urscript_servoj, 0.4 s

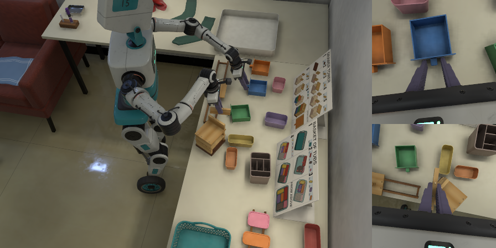R joints 109 55 -100 114 -90 86 -112, 468 -251 1028, 23 -3 -97, -17 -98 -1, 10. L joints 73 15 -86 60 64 -63 36, 655 76 828, 36 -10 -93, -24 -97 1, 37. Torso joints 382. Base. Camera 358 -1352 2470, -4 58 -81, 100 -3 -7
servoj([1.9084, 0.9686, -1.7371, 1.9909, -1.5664, 1.5033, -1.9531]) # right
rq_move(236) # right
servoj([1.2755, 0.2550, -1.5085, 1.0484, 1.1098, -1.0963, 0.6294]) # left
rq_move(182) # left
set_torso([0.382])
set_base([0.000, 0.000, 0.0000])

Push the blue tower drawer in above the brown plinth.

servoj([1.9485, 1.2302, -1.8302, 2.2343, -1.6581, 1.5795, -1.5546]) # right
rq_move(255) # right
servoj([1.2800, 0.2508, -1.5514, 1.0406, 1.1190, -1.0621, 0.6453]) # left
rq_move(255) # left
set_base([0.000, 0.000, 0.0002])
